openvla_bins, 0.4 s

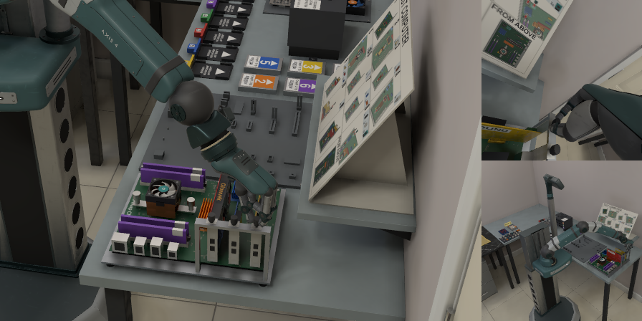R 29 102 1340, 5 83 56, 82 29 -50, 2, tips 15 34 124, 16 57 125, 6 45 64. Base. Camera 1040, 2 -80 -60

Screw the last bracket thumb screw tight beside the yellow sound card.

128 129 129 128 128 128 9 127 116 131 127 138 131 128 128 130 128 128 128
